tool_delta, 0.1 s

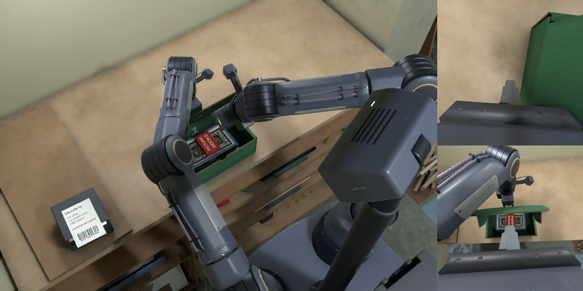R 6 977 735, -34 82 46, 81 0 59, 0. L -101 1190 875, 0 100 0, 58 -1 -81, 0. Base. Camera 1239, -1 83 55, 100 1 0

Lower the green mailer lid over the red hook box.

R533500506499500502504 L500500500500500500504 B500500500
